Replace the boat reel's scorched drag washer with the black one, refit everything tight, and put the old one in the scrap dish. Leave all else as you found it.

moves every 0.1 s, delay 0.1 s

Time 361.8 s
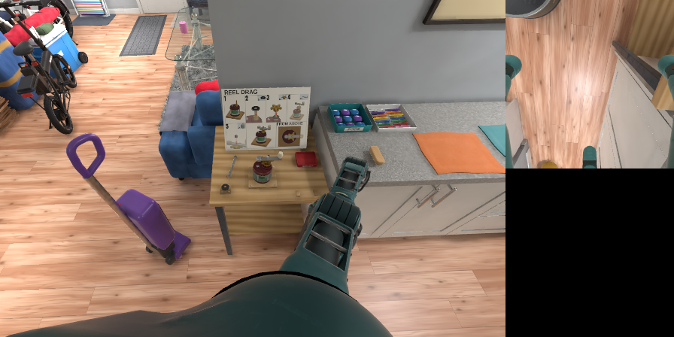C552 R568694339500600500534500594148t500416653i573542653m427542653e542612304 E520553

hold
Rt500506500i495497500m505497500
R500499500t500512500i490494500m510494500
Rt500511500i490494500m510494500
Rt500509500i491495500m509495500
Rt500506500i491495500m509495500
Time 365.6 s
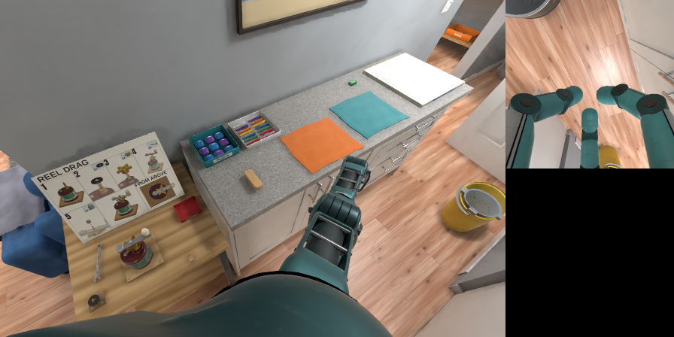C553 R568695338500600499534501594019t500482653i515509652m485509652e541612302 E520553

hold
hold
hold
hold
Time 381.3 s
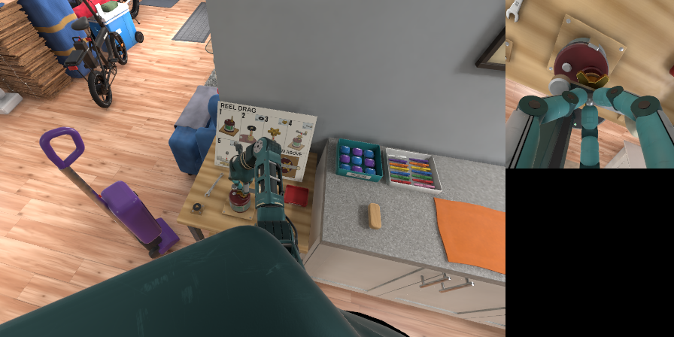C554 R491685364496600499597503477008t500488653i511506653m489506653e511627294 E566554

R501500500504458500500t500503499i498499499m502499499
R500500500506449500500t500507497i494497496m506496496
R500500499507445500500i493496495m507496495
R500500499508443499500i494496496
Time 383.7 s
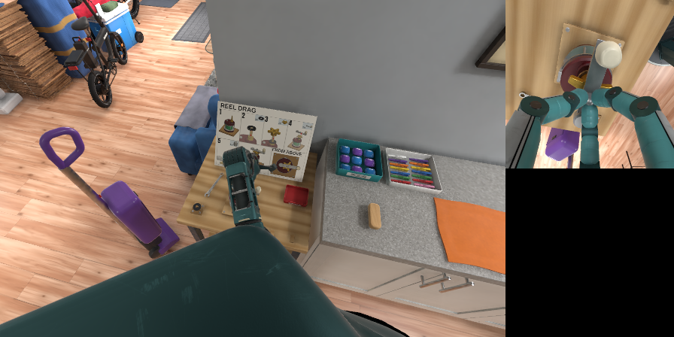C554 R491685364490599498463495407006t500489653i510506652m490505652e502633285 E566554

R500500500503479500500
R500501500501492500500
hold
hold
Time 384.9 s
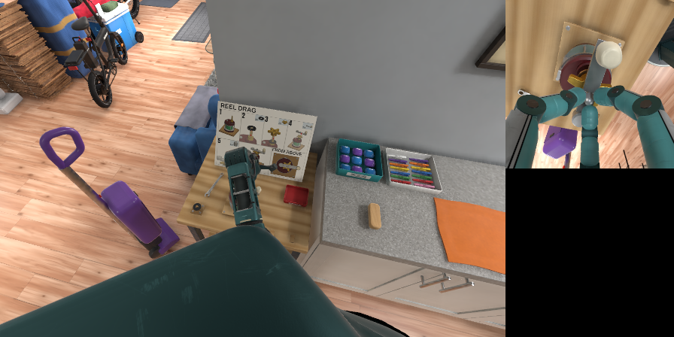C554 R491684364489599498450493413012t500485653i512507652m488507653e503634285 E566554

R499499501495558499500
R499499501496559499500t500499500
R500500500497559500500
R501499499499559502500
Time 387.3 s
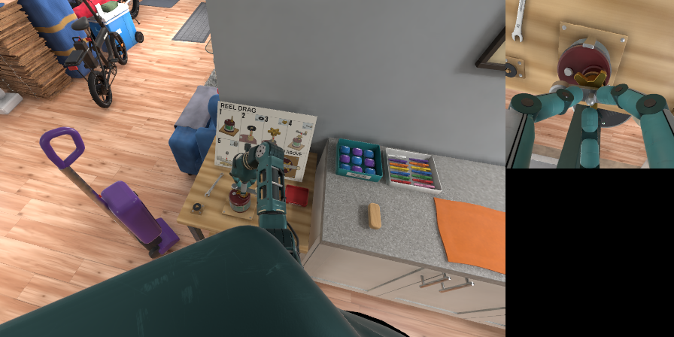C554 R491684364490599498581507442018t500482653i515509652m485509653e512631289 E566554

R500501501500501500500
R500501500
R500500500500501500500t500503500i498499500m503499500
R500500499500503500500t500505500i496498500m504497500
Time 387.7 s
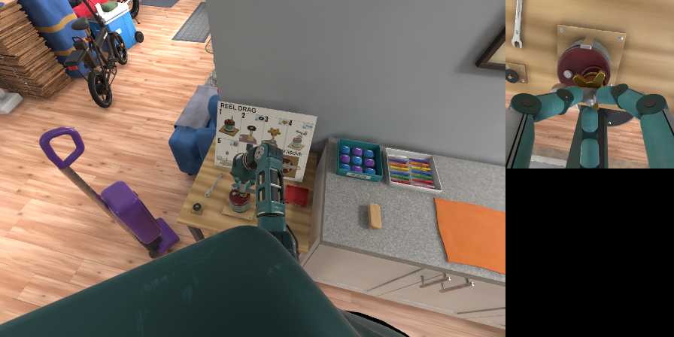C554 R491684364490599498580507441018t500483653i515509652m485509653e512631289 E566554

R500500500500506500500t500505500
Rt500505500i496498500m505497500
R500500500500500500500t500505500i496498500m505497500
R500501500501487500500t500505500i496498500m501500500
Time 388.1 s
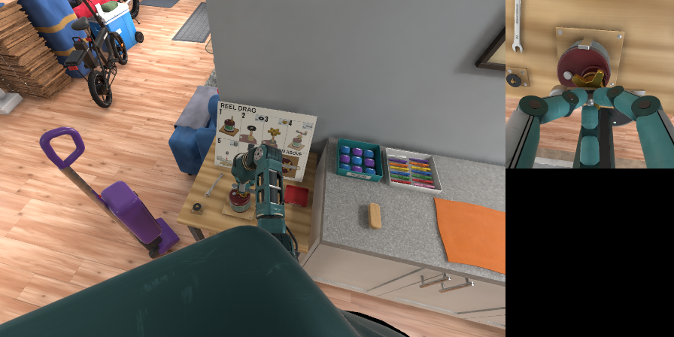C554 R491684364490599498577507436008t500488653i511507652m489506653e511632288 E566554

R501501500502473500500t500502499i498499499m503498498
R501501500504458501500t500505497i494496496m507496496
R501501500505449501500
R501500500508445501500t500506497m507496496
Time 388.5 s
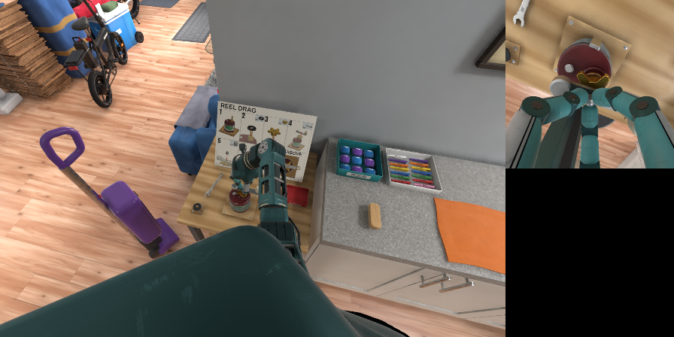C554 R491685364490599498596509475006t500489653i510506652m490506653e513628293 E566554

R501500499511444501500t500506497m507496496
R501500499512444501500m508495496
R500500500512444499500m507496496
R500500500512444497500
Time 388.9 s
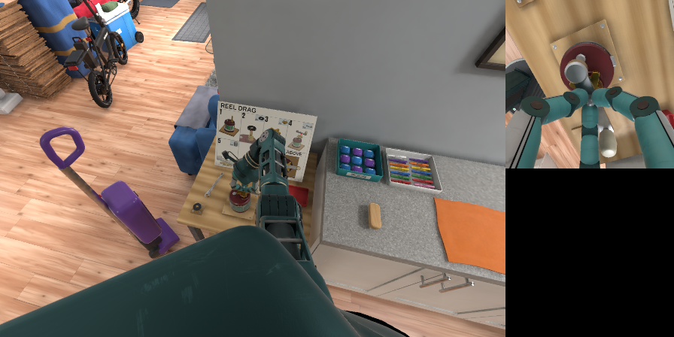C554 R491685364488599506580506560006t500489653i510506652m490505652e512613307 E566554

R500500500512444496500i494496497
R500500500511444494500
R500500500510444493500
R500500501509444493500
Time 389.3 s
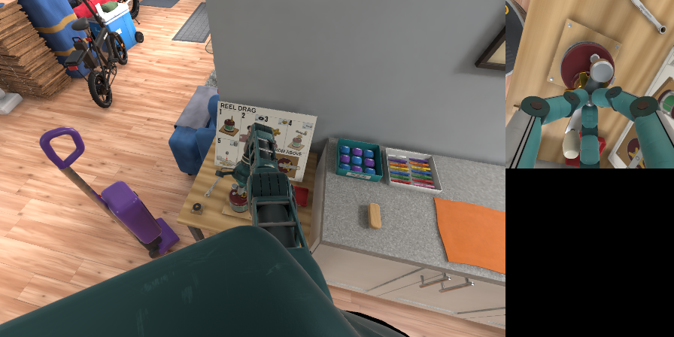C554 R491685364486598512514490598006t500489653i510506652m490505652e506605312 E566554

R500500501508444493500
R500500501507444492500
R500500501506444492500
R500500502506443492500
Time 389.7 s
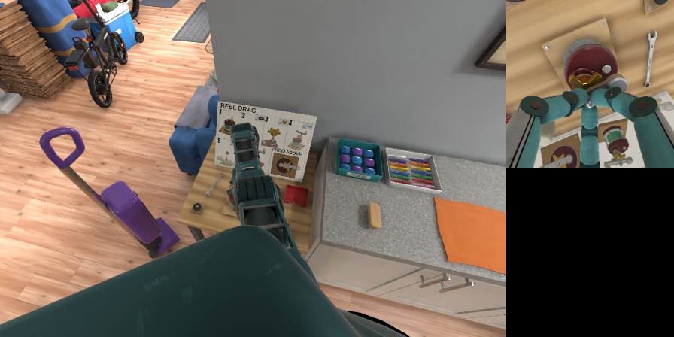C554 R491685364485598510440483578007t500488653i508505651m488507653e500610309 E566554

R501500504505443493500
R502500506505443494500m512493494
R503500508504443495500t500508496
R504500511504442497500
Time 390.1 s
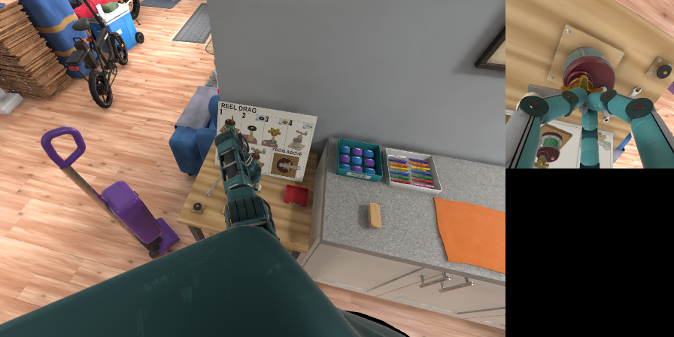C554 R490685363487599501402487511006t500487653i504502649m486508654e497620301 E566554

R503500513505442498500
R502499515508442500500
R502500511509443501500
R500499510510443502500
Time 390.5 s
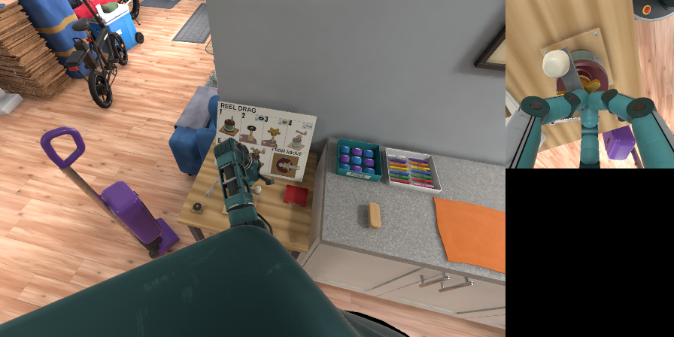C554 R491685362489599495424488436001t500490652i505503650m491505652e500630291 E566554

R499499510510445502500
R496499510509452502500
R494499509507462502500
R493498508505477502500
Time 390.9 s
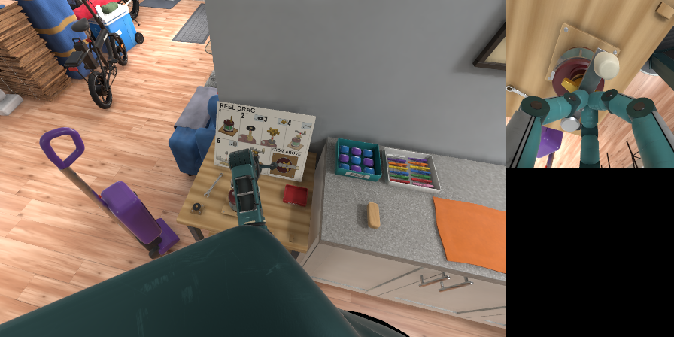C554 R492685363490599496481494402001t500490652i505503650m491505652e504635284 E566554

hold
hold
hold
Rt500504498i500500499m506497497
Rt500499499i504502501m501499499
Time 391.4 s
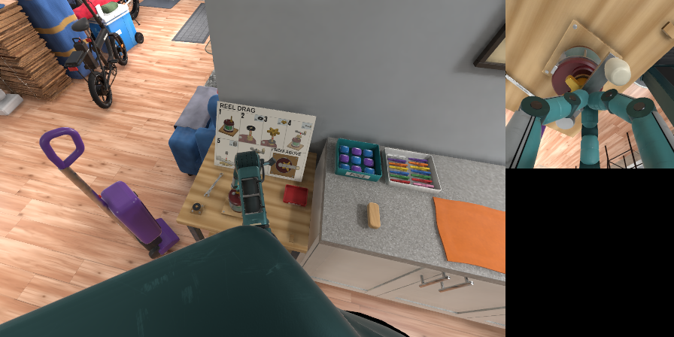C554 R492685363490599497489496401001t500490652i505503650m491505652e505635283 E566554

R491495506t500494500i508505502m496503500
R492493506t500493501i509505503m494503501
R494491505t500495500m495503500
R499493501m497502500
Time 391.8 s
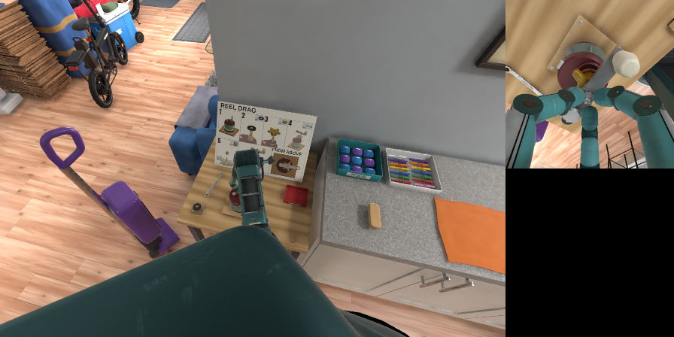C554 R491683364489599498489497401016t500483653i514508652m486508653e506635283 E566554

R501494500t500499500
hold
hold
hold
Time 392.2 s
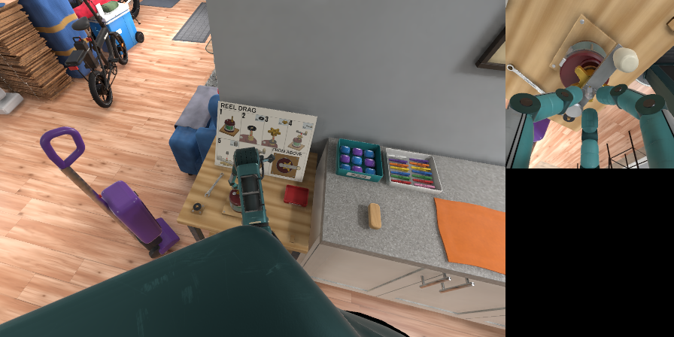C554 R491681364489599498489497401019t500482652i515509652m485509652e505635284 E566554

hold
hold
R500502499498513500500
R500503499496529500500
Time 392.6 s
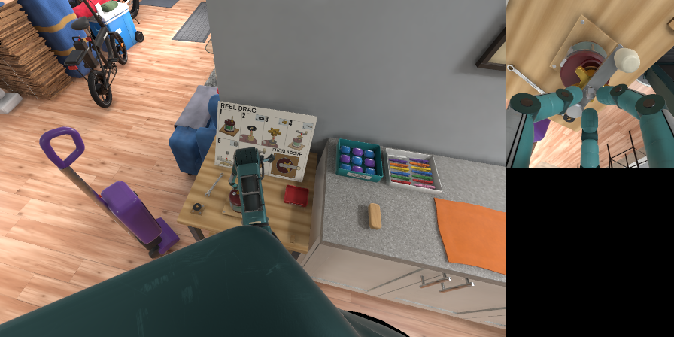C554 R491682364488599498483496401019t500482652i515509652m485509652e505635284 E566554

R499502500495544499500
R499501501494554499500
R499500501493560498500
R500500501493561499500
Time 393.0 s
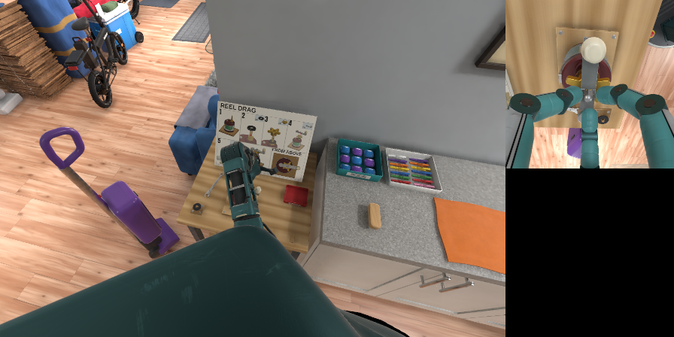C554 R491683364488599498423489437019t500482652i515509652m485509652e500629290 E566554

R500500500495561500500
R500500499498561501500
R500500499498561501500
R501500500498561503500
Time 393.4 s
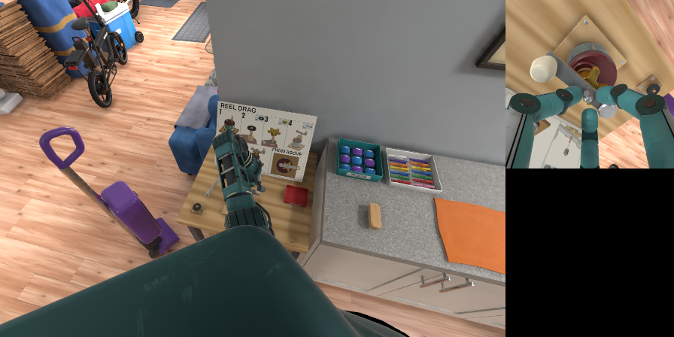C554 R491683364487599504401487507019t500482652i515509652m485509652e497622298 E566554

R501499500497561504500
R501500500496561506500
R501500500495561506500
R501500500494560507500
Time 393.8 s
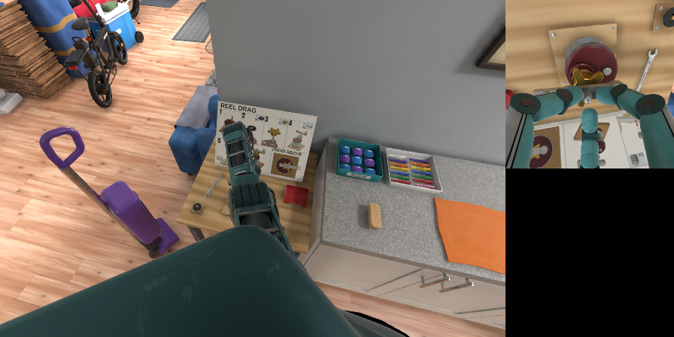C554 R491683364487599511443484580019t500482652i515509652m485509652e499611308 E566554

R501500500492560507500
R501500500491560507500
R501499501490560506500
R501501501490560506500
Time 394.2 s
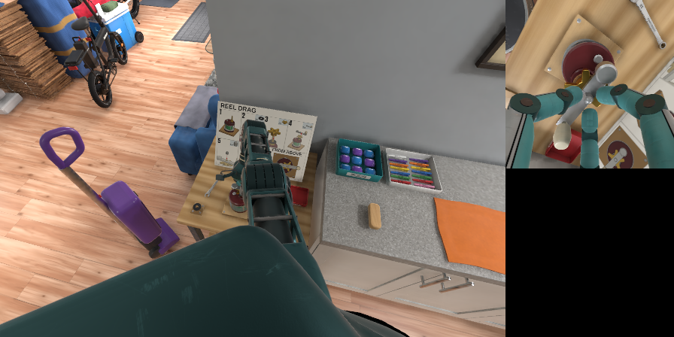C554 R491683364488599510524493597019t500482652i515509652m485509652e506602314 E566554

R501501502489560505500
R500501500488561504500
R500500501488561502500
R500501500488560501500
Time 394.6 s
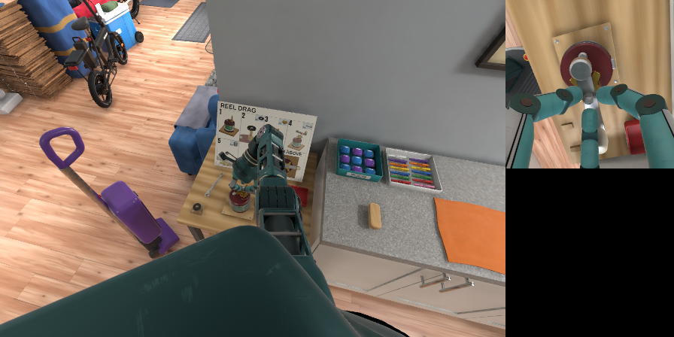C554 R491683364490599502593509536019t500482652i515509652m485509652e513617304 E566554

R500501500490560500500
R500501499492559500500
R499501499494550500500
R499501499496538500500
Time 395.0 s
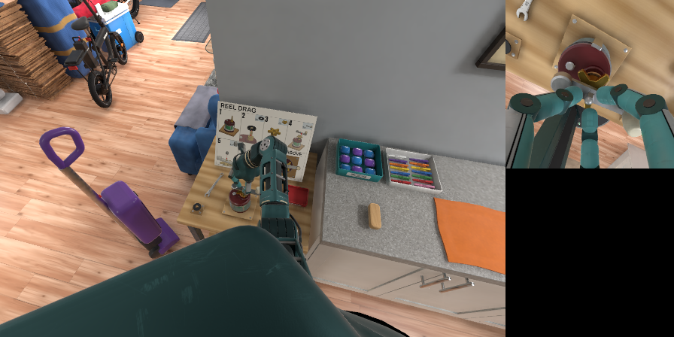C554 R491684364489599498593509464019t500482652i515509652m485509652e513627295 E566554

R500502500498522500500
R500503500
hold
hold
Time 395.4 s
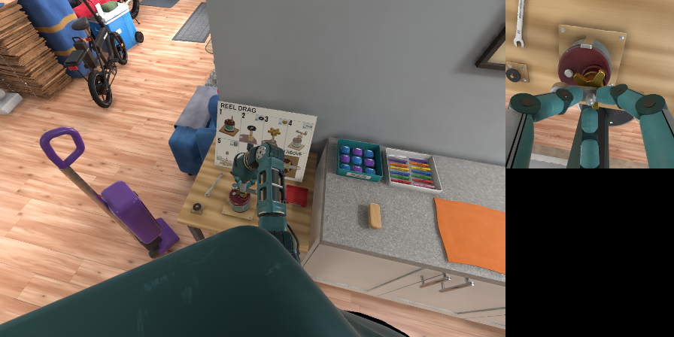C554 R491684364488599498580508440019t500482652i515509652m485509652e512631289 E566554

hold
hold
Rt500505500i496498500m504498500
hold
Rt500505500i495497500m504498500
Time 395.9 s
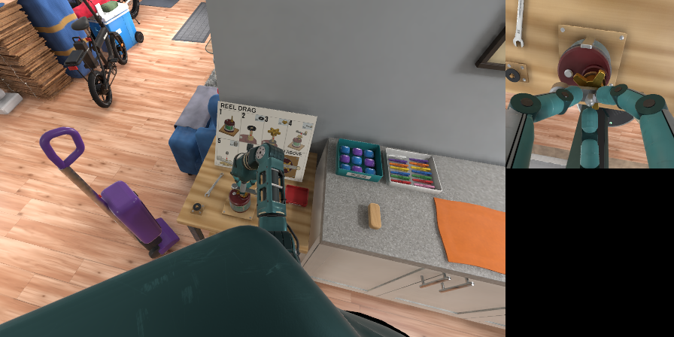C554 R491684364489599498580508441015t500484653i514508653m486508652e512631289 E566554

R500500500500498500500t500505500i495497500m504498500
R500500499501487500500t500505500i495497500m504498500
R501501499503473500500t500501500i499500500m504498500
R501501500505457500500t500503498i495497497m503498498
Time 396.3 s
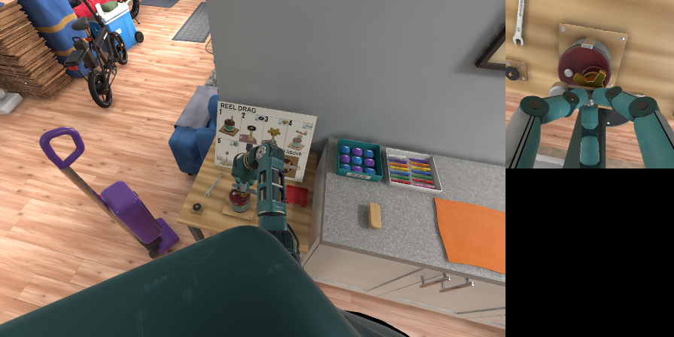C554 R491684364489599498584508446008t500488653i511506654m489506653e512631290 E566554

R500501500507446501500t500507496i491495495m506496496
R500500500510440500500i492495495
R500500499512440500500
R500499499513440498500
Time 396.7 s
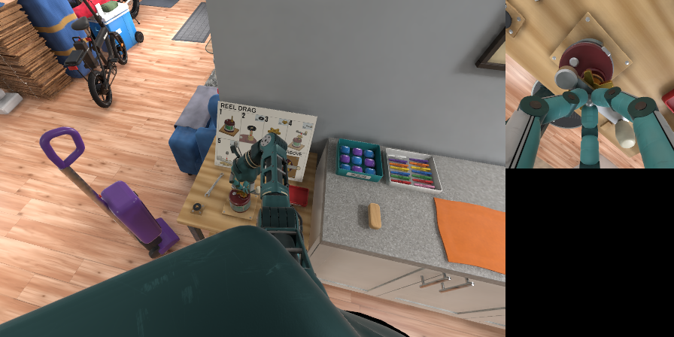C554 R491685364490599502596510525006t500488653i509505653m490506652e513618303 E566554

R500499499512440497500
R500499499511440495500
R500499499511440494500
R500500500510440494500
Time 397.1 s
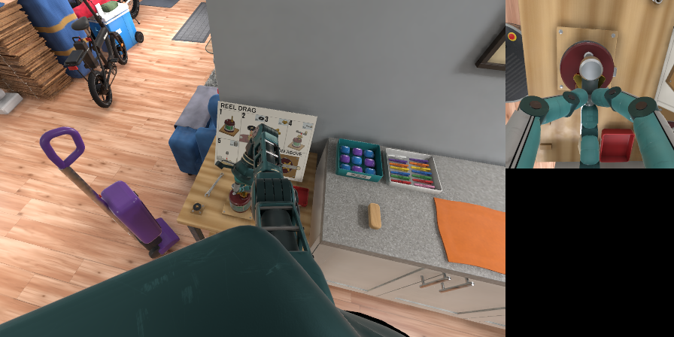C554 R491685364489599509554498584006t500489653i510506653m490506652e509608311 E566554

R500499500508440493500
R499499500507440492500
R499500500506440491500
R499500500504439491500
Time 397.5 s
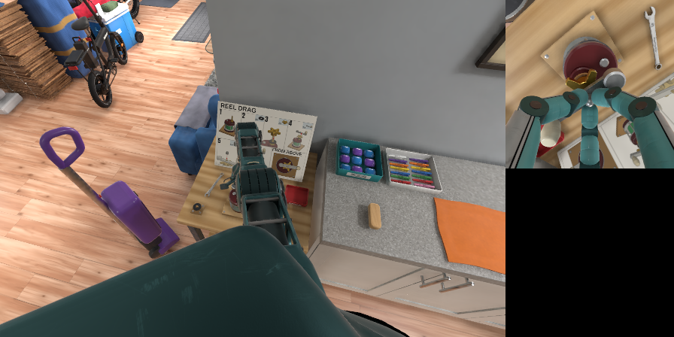C554 R491685364489599512462485591006t500489652i510506653m490506652e500608310 E566554

R499499501503439492500
R500500501501439493500
R500500501500439494500
R499500501500439495500
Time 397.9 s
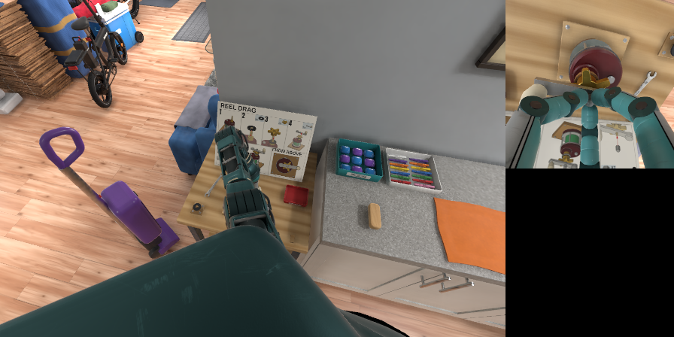C554 R491685364491599505405490530006t500489652i510506653m490506652e496617302 E566554

R499500501500439497500i493495496m506496497
R500500500501438498500i493495496
R500500500503439499500i493494496
R500500499504439499500i493494496m505496497
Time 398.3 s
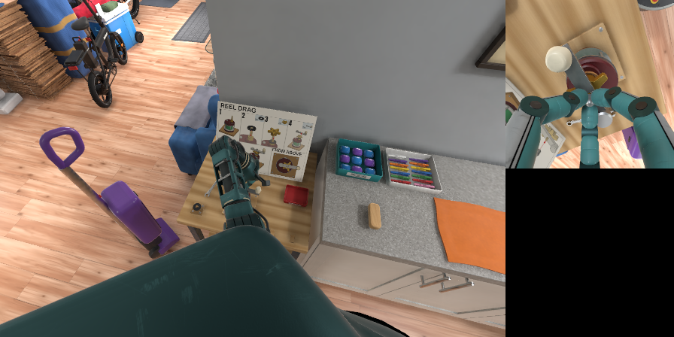C554 R491685364493600499410493456006t500489653i510506653m490506652e497626294 E566554

R500500499504441499500i493494496m506496496
R500500499503450499500i493494496
R500500500503461500500i494495496
R500500500502478500500i494495496m505496497
